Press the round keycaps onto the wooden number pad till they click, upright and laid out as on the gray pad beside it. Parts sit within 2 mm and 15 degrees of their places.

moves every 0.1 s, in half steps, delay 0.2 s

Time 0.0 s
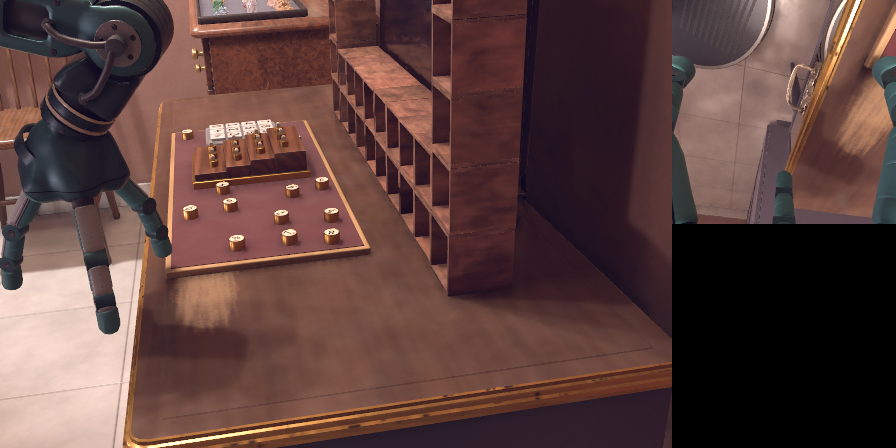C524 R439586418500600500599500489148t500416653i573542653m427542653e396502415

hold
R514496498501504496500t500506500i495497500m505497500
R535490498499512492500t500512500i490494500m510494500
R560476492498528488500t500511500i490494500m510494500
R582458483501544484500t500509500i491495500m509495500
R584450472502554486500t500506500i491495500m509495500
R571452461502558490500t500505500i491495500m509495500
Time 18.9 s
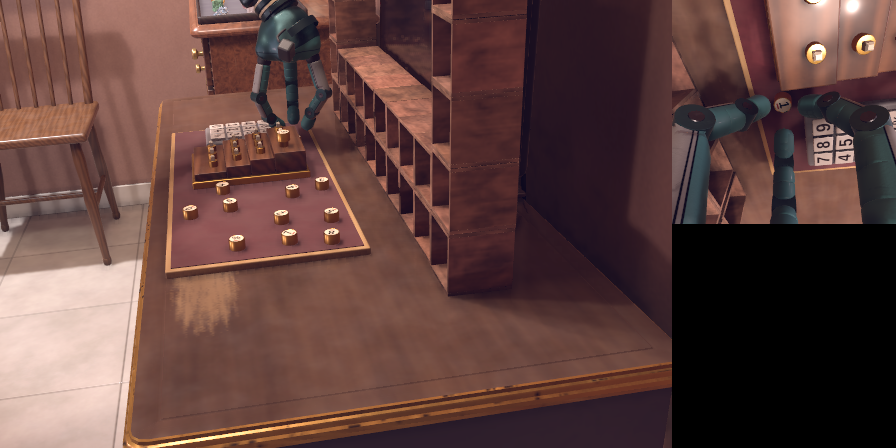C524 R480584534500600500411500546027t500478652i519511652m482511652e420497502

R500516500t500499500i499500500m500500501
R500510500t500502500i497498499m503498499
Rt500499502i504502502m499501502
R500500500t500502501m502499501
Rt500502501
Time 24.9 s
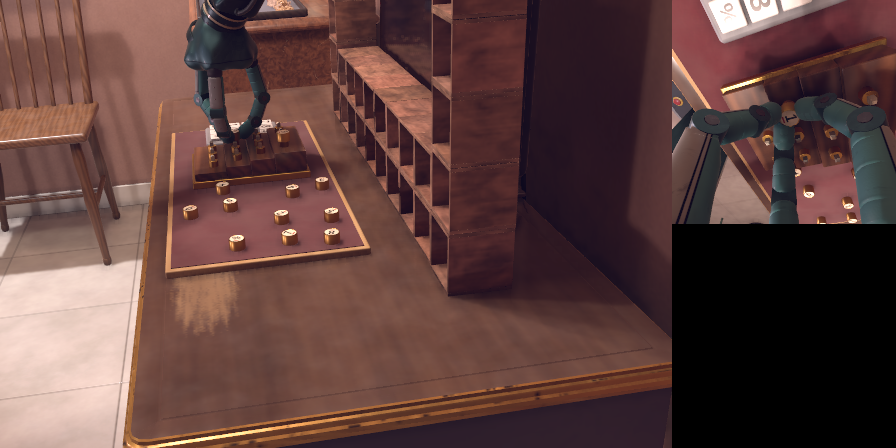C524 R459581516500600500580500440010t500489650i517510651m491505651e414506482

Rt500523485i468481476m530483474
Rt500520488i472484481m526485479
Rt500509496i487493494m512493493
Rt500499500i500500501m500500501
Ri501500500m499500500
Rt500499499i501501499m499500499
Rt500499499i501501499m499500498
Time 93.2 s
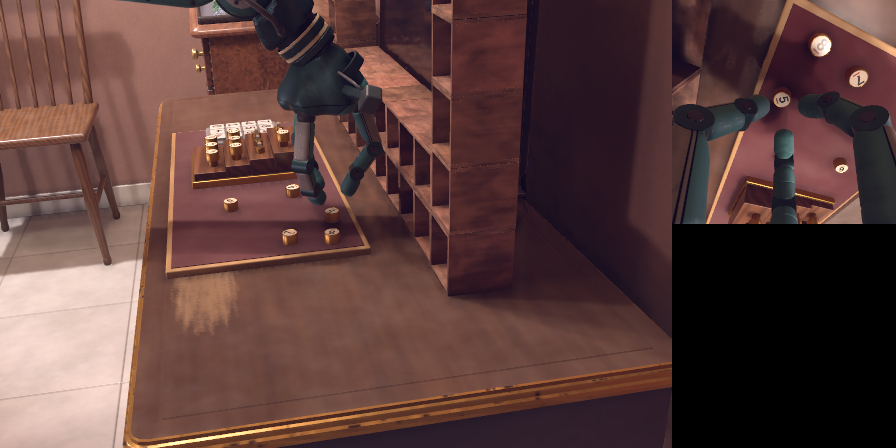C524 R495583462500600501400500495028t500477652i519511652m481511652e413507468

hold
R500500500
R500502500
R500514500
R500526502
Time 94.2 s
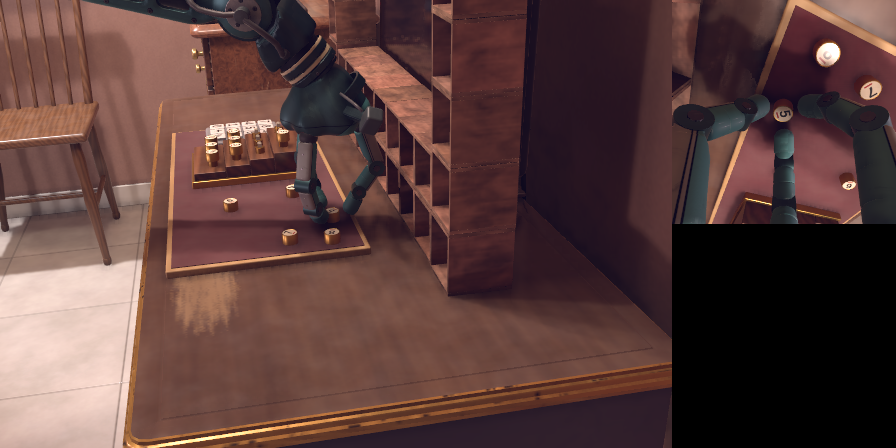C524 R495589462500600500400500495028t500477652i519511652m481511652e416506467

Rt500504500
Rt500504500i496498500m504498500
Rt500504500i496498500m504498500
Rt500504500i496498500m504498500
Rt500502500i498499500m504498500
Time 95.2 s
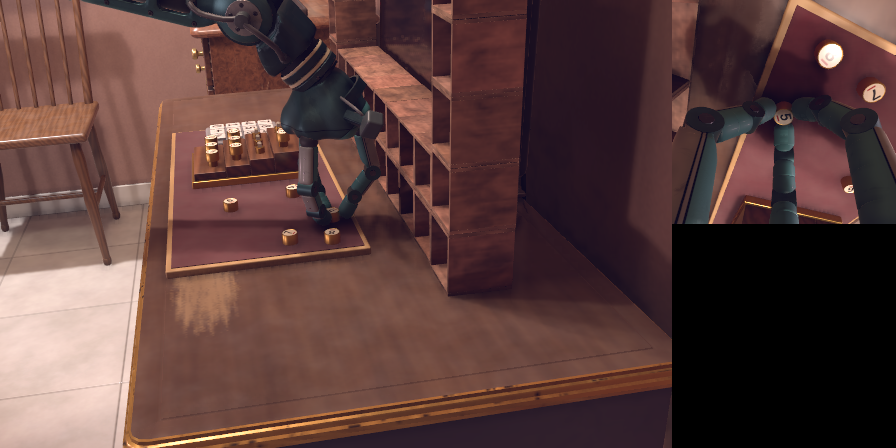C524 R495589462500600500400500495013t500484652i513508652m489507652e417506467

R500478502500496500500t500509496m509495495
R496468510500484500500
R488464520500468500500
R477466543500438500500
R467466561500410502500i488492493m510494494
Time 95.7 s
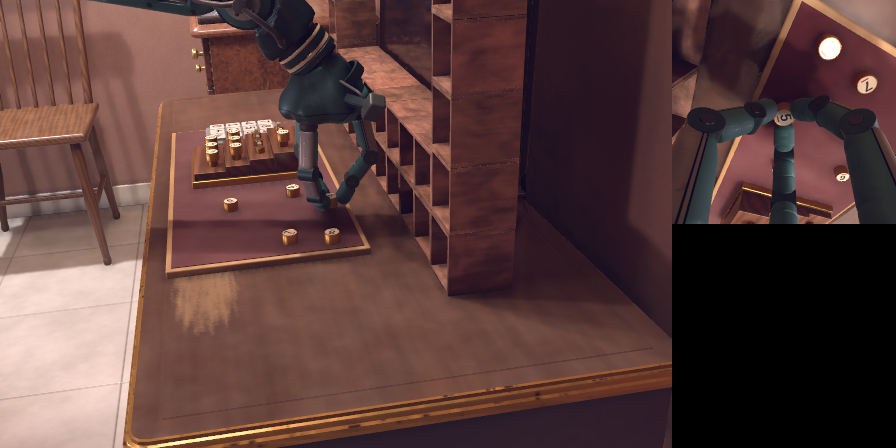C524 R494583464500600500402500483013t500485652i513508652m489507652e413507468

R464468569502396500500t500511495i486491492m512493493
R466470571502392500500t500512494i485490491m513492492
R466472571502392500500t500513493i484490490m514492491
R466474571502392502500i484490490
R463482573502394502500t500513494i484489491
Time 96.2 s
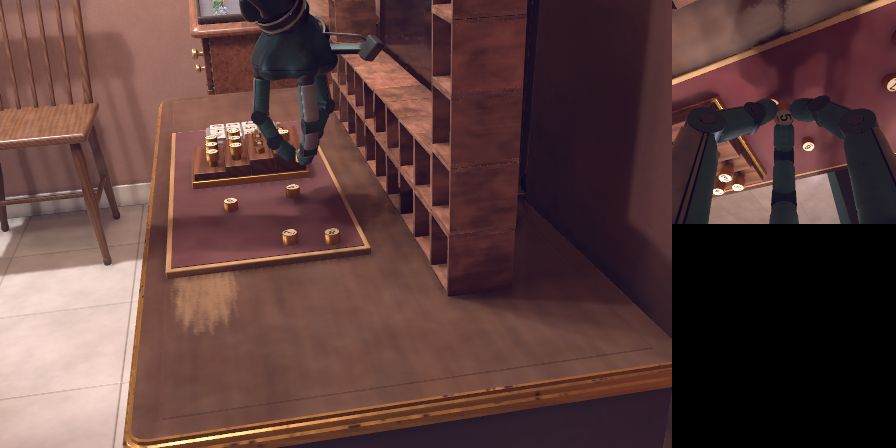C524 R485575480501600499445500417012t500485652i513508652m489506652e410508469

R464490571500394502500i484489490
R462496571500392502500i484489490
R464498571500394502500i484489490m513492492
R467498565502404502500i484489490
R470500556502416502500i484489490
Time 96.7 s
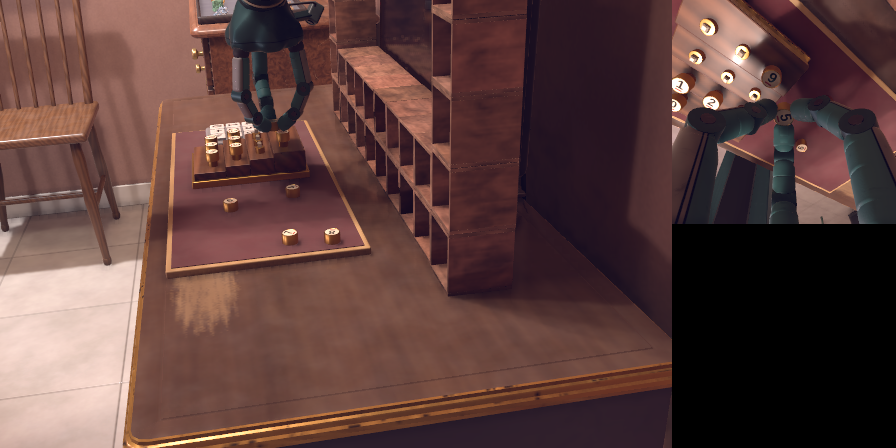C524 R474572501501600499548499412012t500485652i513508652m489506652e418505476

R479502541500438502500i484489490
R487502526500462502500i484489490
R494502511500482502500t500511495i487490492m511493494
Rt500509496i489491494m508495496
Ri489491493m508495495
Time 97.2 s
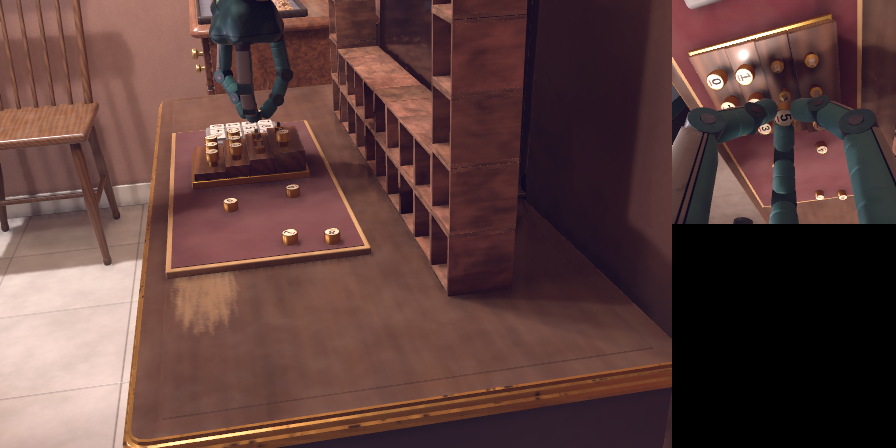C524 R469572510500600500584500446012t500485652i513508652m489506652e422503482

Ri489491494m509494495
R500502500t500511494i487490492m512493493
R500516498t500518490i479485485m519489487
R503528496500498498500t500520489i476484483m522487485
R503528496i476484483
R500520500i476484483
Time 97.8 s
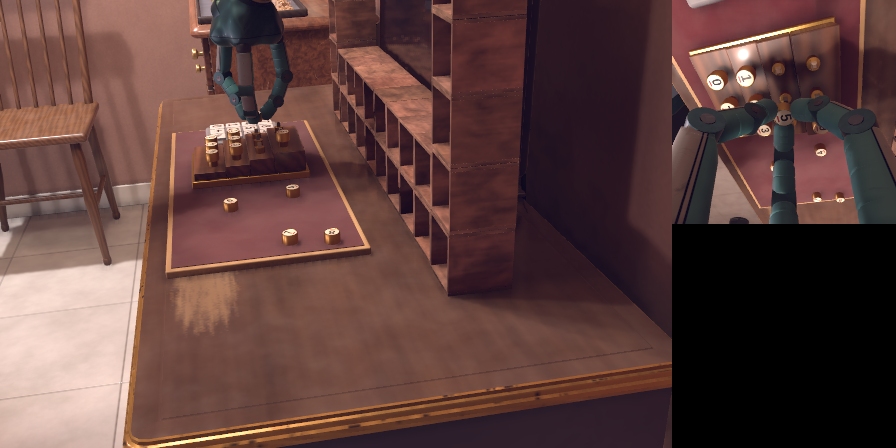C524 R469575510500600500585500447012t500485652i513508652m489506651e423502482

R500516500i477484483
R500514500i477483483
R500516500i477483483
R500520500t501521488i475483481m522486484
R500524500t501523486i473481479m525485481
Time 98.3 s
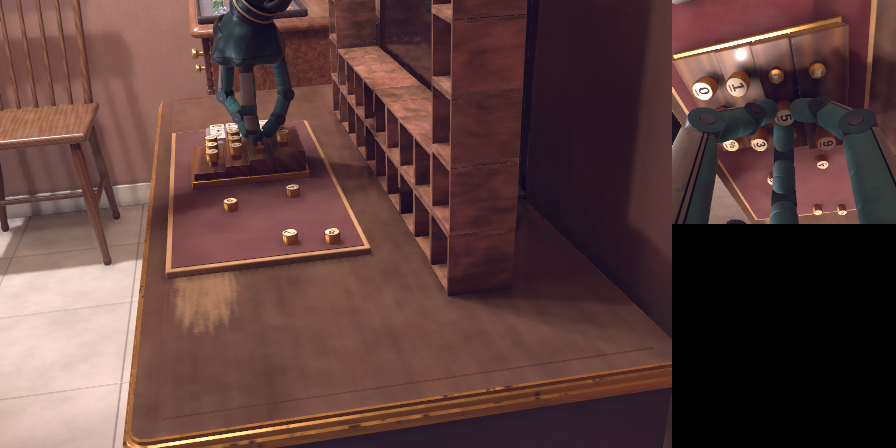C524 R470579510500600500585500447011t500485652i513507652m489506651e425501483

R500526500t500525484i469482475m529483476
Rt500527483i468481474m530482475
hold
R500512500
R500500500
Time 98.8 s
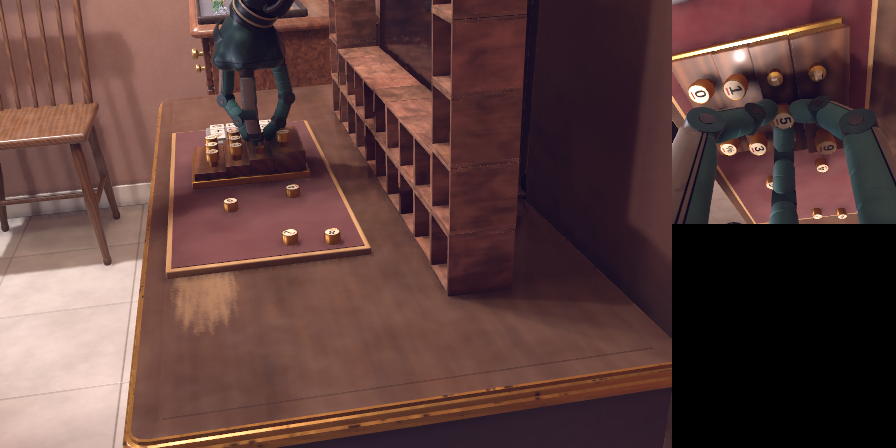C524 R470580510501600501585499447010t500485651i512507651m490506651e425501483

R500496500
R500492500
hold
hold
Rt500521488i474485481m524486482
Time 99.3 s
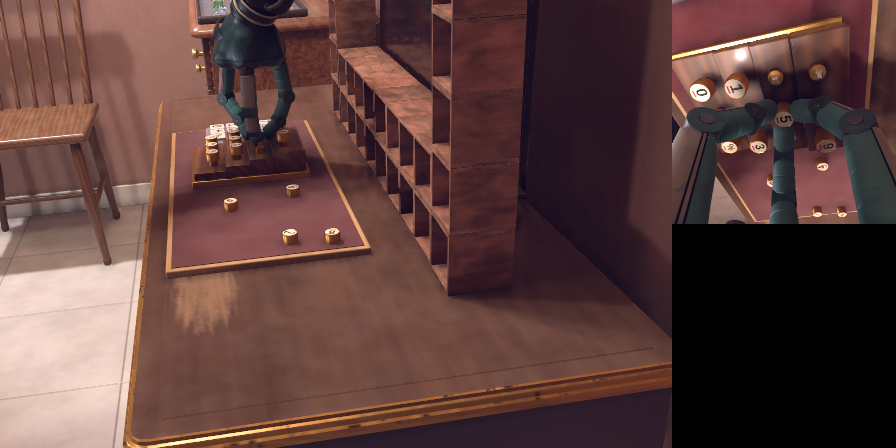C524 R470580510500600500585500447011t500485652i512507652m490506651e424501482

Rt500507497i490494495m509495495
Rt500499500i501500500m499500500
hold
Rt500499499i501501499m499501499
Rt500499499i501501499m499501499
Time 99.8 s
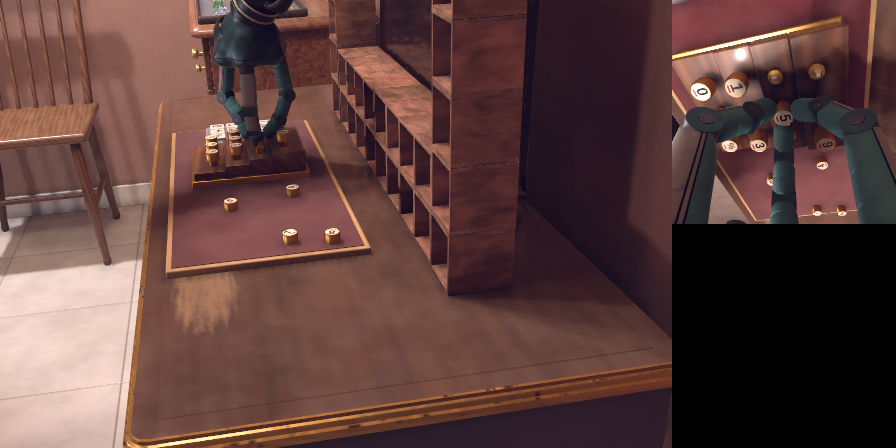C524 R470579510500600500585500447015t500483652i514508652m488507652e424501482

hold
Rt500499500
R498496500t500497500i503502500m497502500
R498480500t500496501i504502501m495503501
R498464500500502500500m495503501
R497466491500512502500i502501501
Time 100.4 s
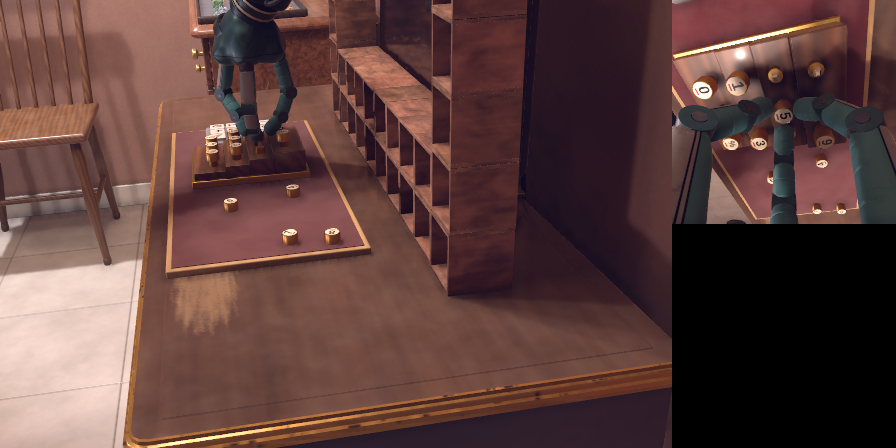C524 R470577510500600500585500447023t500479652i517510652m484509651e424502482

R495480479500530502500m498501501
R494492461500558500500i501501500
R491498444500582500500
R489504435500592500500
R487510435500594500500
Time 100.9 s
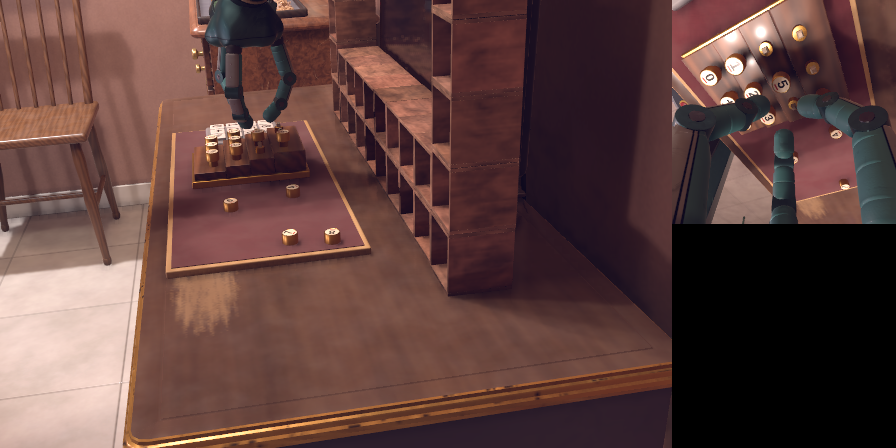C524 R469572504500600500564500424028t500478653i519511652m481511652e418505478

R488514437500596500500
R488516437498596500500
R488518437498594500500
R488520437498592498500
R490522441498586498500
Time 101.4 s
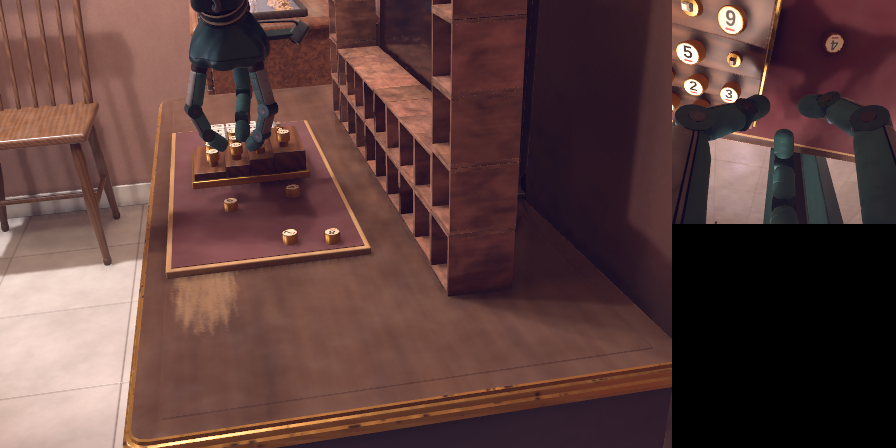C524 R466575487499600500482500402028t500478653i520511652m481511652e399511471

R491524448498576500500
R494526463498554500500
R495526479498532500500
R500516490498516500500
hold
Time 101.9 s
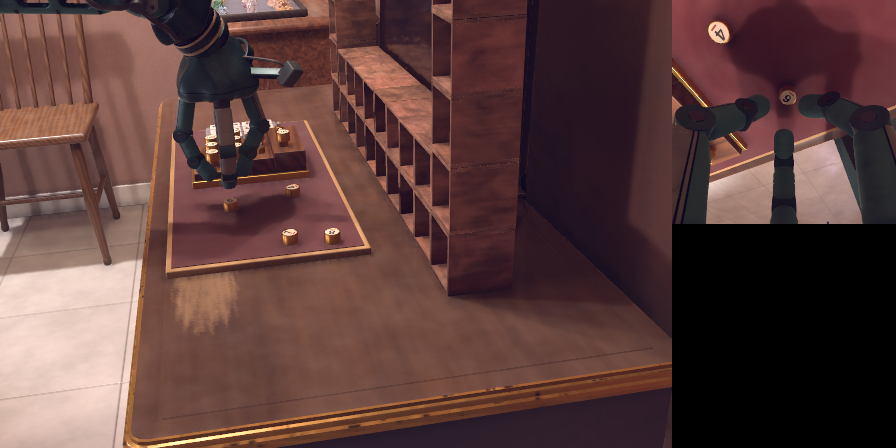C524 R464582473500600500424500435028t500478653i520511652m481511652e386512470

hold
hold
R500514502500500500500
R500528502500502500500
R502528500
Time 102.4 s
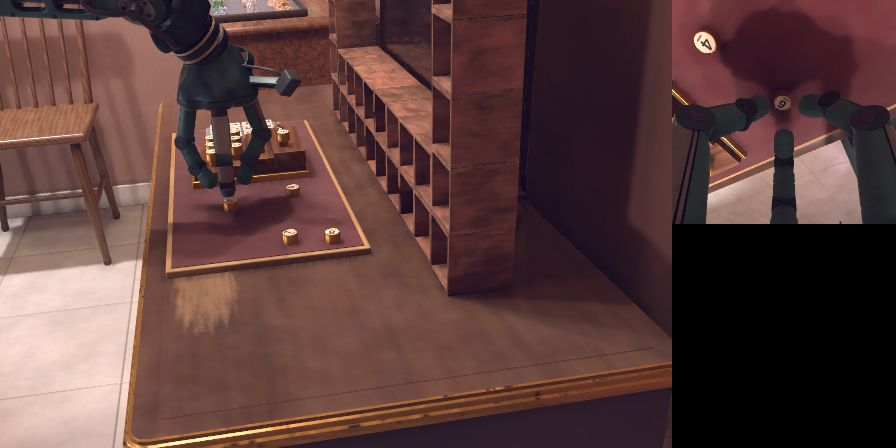C524 R464584473500600500422500437028t500478653i520511652m481511652e386512470

R502522500500502500500
R500514500
R500508500t500503500i498499500m502499500
R500504500t500505500i496498500m504498500
Rt500505500m504498500
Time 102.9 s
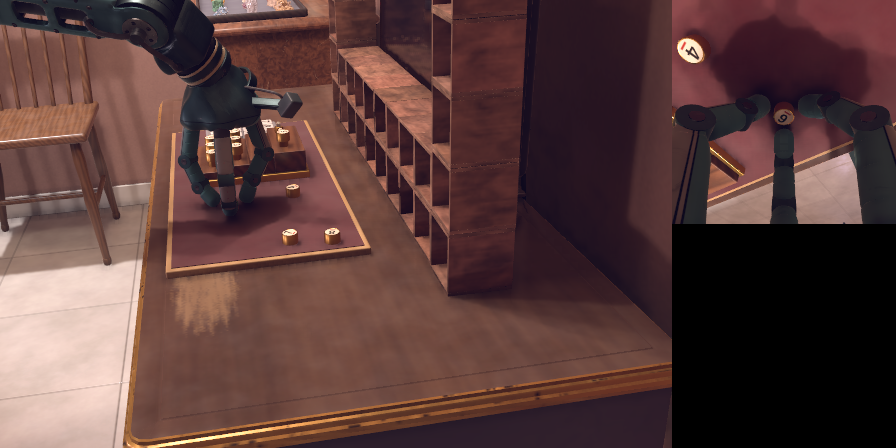C524 R464589473500600500421500439028t500478653i520511652m481511652e387512470

Rt500505500i496498500m504498500
Rt500505500i496498500m504498500
Rt500505500i496498500m504498500
Rt500501500i498499500m502499500
Rt500505497i494496496m506496496
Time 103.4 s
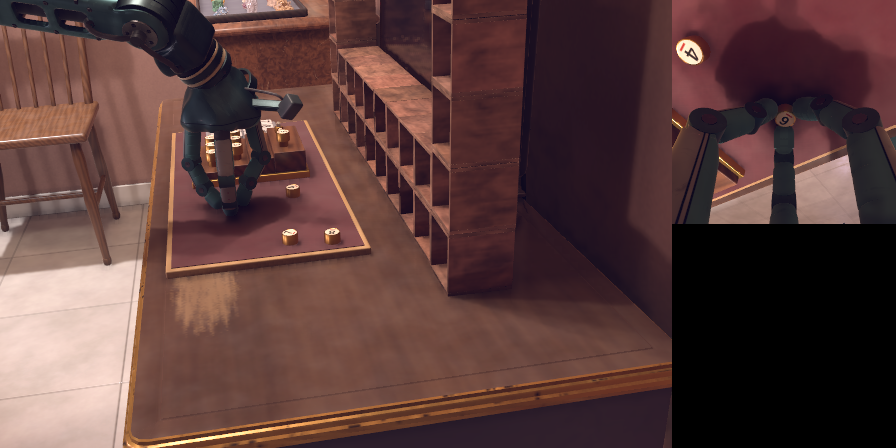C524 R464589473500600500421500439015t500485653i515509653m486508653e388512470

Rt500510495i488493493m512493493
Rt500513493i484491490m516491490
R500498500
R500488500
R500478500500498500500
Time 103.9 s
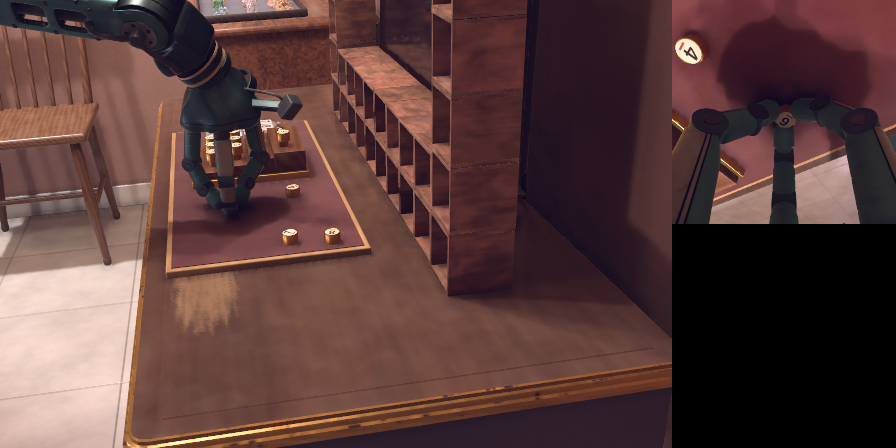C524 R464589473500600500421500439012t500487652i513508652m487507652e388512470

R502476502500486498500
R503478507500468500500
R504480515500438500500
R507480521500412500500
R506482523500400500500
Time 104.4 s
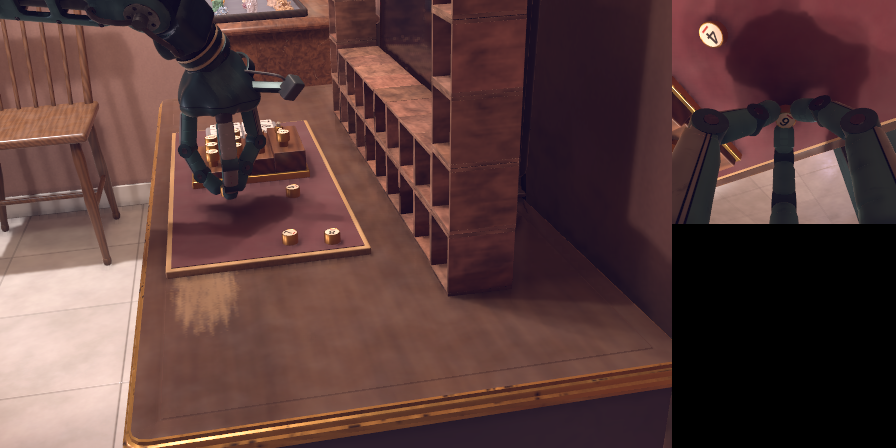C524 R464583474500600499439500421012t500487652i513508652m487507652e389512470

R506482525500396502500
R506482525500396500500
R506482523501396496500
R504482523498398486500
R504480525496398475500
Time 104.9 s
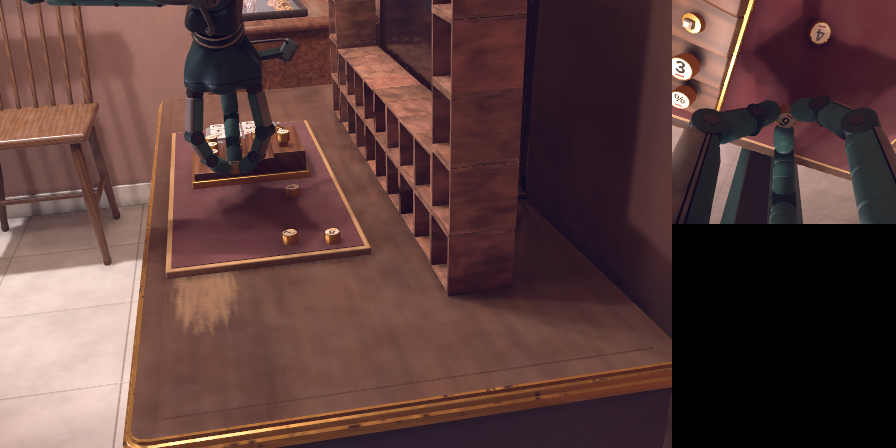C524 R466579481503600500529499404012t500487652i513508652m487507652e404510469

R502482525493398468500
R502482525490398466500
R502484525483400467500
R504484525479402468500
R504486525474402475500
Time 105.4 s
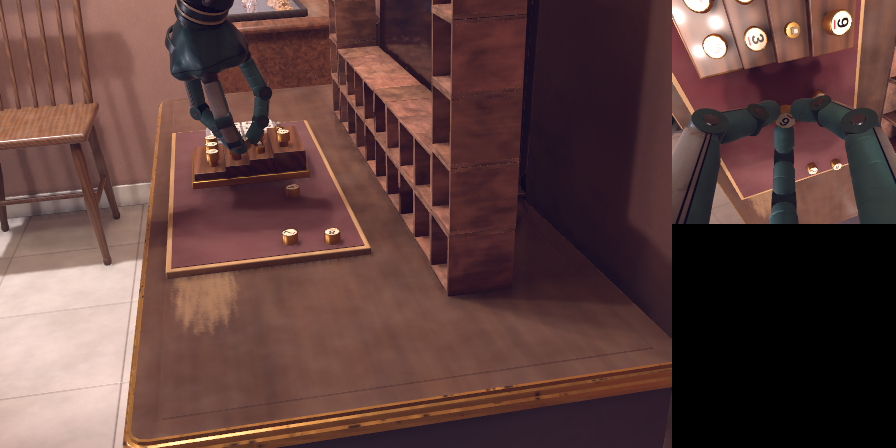C524 R467574487529596506591475467012t500487652i513508652m487507652e401510472

R506488523469402481500
R506492523467404490500
R506494525466404498500
R508496526464402508500
R510498526464402518500
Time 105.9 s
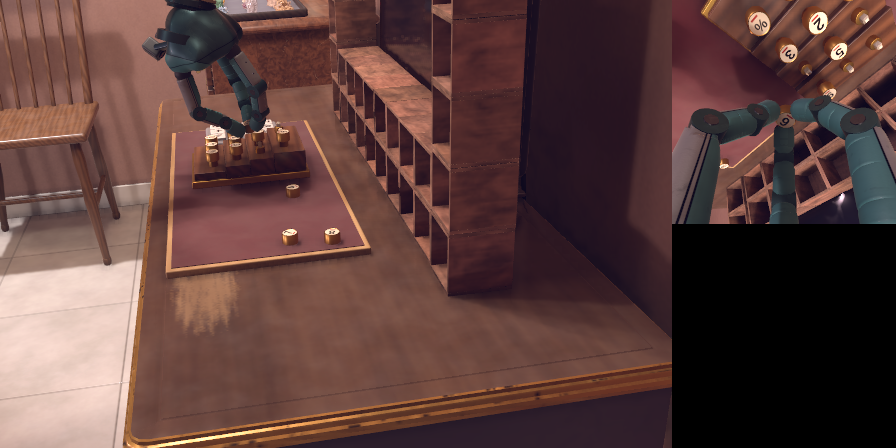C524 R469571494535593511575466557012t500487652i513508652m487507652e400510476

R510502526466402523500
R508504524472400524500
R507506521477406527500
R505506519483418528500
R504504515491442517500
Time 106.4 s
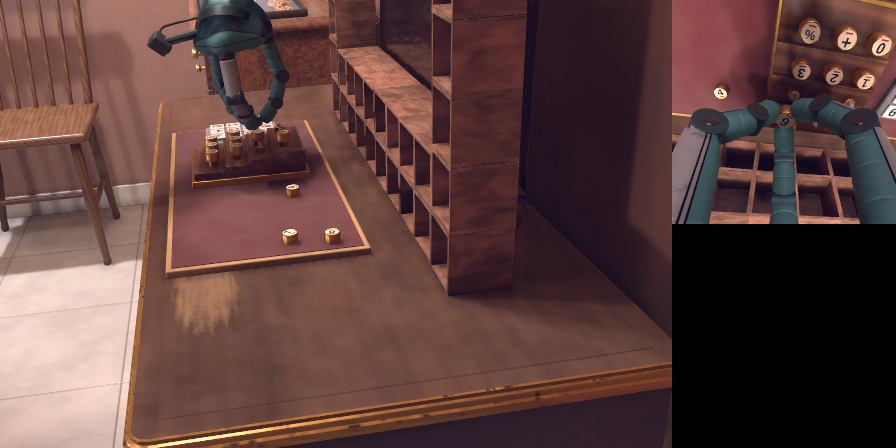C524 R470572500508600503501497600012t500487652i513508652m487507652e409507484

R503504509497464506500
R500502502500482500500
hold
hold
Ri484492491m516492490
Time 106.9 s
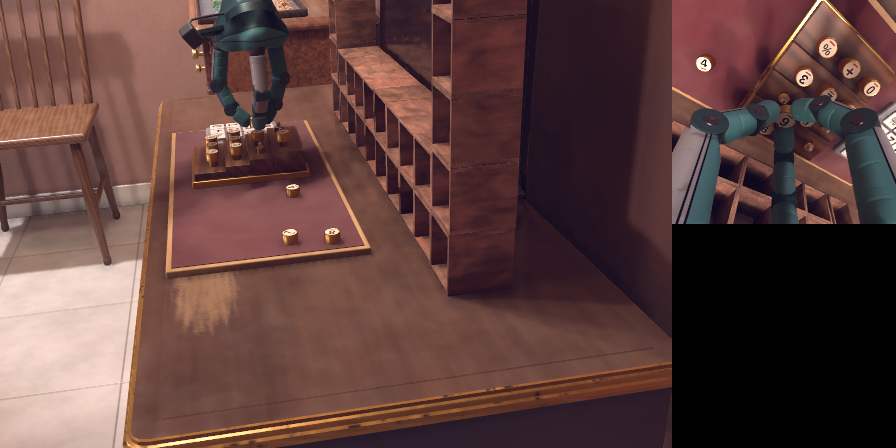C524 R471572502500600500470500595012t500487652i513508652m487507652e409507485

R500502502t500514493i481490489m520490488
R502516500500496500500t500522486i471485479m529484478
R502528498500494500500t500525484i468483475m532482474
R502526498500496500500t500525484i468483475m532482474
R500520498i468483474m532482474
